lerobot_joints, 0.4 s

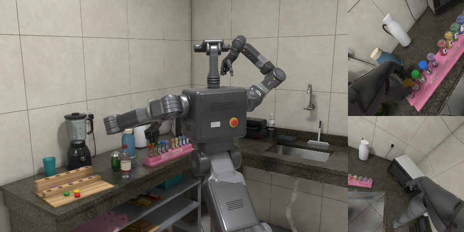R joints 126 64 -72 102 -88 106 -142, 392 -329 539, 0 0 -100, 100 0 0, 96, tips 15 -12 123, 21 106 124, 4 106 125, -13 107 122, -28 104 102. L joints 63 48 -79 124 33 -85 80, 434 163 127, 0 0 -100, -100 -10 0, 19, tips 16 -30 124, 24 -64 125, 6 -64 125, -10 -42 56, -22 -41 51. Torso joints 330. Base. Camera -1383 804 681, 90 -39 -19, -40 -92 -1
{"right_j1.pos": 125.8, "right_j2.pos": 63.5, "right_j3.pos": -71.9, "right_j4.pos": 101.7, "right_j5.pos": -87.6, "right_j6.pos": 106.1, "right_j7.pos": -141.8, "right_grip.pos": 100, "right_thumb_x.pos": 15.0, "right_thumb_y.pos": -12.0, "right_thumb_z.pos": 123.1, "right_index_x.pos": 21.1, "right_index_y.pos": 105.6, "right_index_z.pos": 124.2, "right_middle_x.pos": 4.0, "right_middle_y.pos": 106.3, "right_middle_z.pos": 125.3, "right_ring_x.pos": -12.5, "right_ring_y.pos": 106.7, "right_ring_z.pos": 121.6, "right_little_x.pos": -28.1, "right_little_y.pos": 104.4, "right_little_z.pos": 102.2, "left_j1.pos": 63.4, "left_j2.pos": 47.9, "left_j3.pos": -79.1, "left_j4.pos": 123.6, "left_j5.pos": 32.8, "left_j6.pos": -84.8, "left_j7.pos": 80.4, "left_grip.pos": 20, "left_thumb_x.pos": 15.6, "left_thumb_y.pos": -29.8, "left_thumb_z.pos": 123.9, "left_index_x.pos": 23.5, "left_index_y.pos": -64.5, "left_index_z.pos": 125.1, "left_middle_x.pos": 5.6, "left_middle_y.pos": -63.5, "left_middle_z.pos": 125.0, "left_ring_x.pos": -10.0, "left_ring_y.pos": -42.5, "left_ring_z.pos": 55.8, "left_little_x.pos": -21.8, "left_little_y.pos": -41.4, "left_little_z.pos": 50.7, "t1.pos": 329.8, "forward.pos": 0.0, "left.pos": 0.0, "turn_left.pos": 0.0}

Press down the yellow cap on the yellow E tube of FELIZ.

{"right_j1.pos": 125.8, "right_j2.pos": 63.5, "right_j3.pos": -71.9, "right_j4.pos": 101.6, "right_j5.pos": -87.6, "right_j6.pos": 106.1, "right_j7.pos": -141.8, "right_grip.pos": 100, "right_thumb_x.pos": 14.9, "right_thumb_y.pos": -12.0, "right_thumb_z.pos": 123.1, "right_index_x.pos": 21.1, "right_index_y.pos": 105.6, "right_index_z.pos": 124.3, "right_middle_x.pos": 3.9, "right_middle_y.pos": 106.3, "right_middle_z.pos": 125.3, "right_ring_x.pos": -12.6, "right_ring_y.pos": 106.7, "right_ring_z.pos": 121.6, "right_little_x.pos": -28.2, "right_little_y.pos": 104.3, "right_little_z.pos": 102.2, "left_j1.pos": 62.9, "left_j2.pos": 46.7, "left_j3.pos": -78.9, "left_j4.pos": 123.3, "left_j5.pos": 32.0, "left_j6.pos": -87.7, "left_j7.pos": 83.4, "left_grip.pos": 4, "left_thumb_x.pos": 16.5, "left_thumb_y.pos": -45.7, "left_thumb_z.pos": 118.9, "left_index_x.pos": 22.5, "left_index_y.pos": -56.3, "left_index_z.pos": 122.9, "left_middle_x.pos": 5.6, "left_middle_y.pos": -56.8, "left_middle_z.pos": 122.2, "left_ring_x.pos": -10.2, "left_ring_y.pos": -43.3, "left_ring_z.pos": 55.9, "left_little_x.pos": -21.4, "left_little_y.pos": -41.5, "left_little_z.pos": 50.7, "t1.pos": 329.8, "forward.pos": -0.1, "left.pos": 0.1, "turn_left.pos": 0.0}
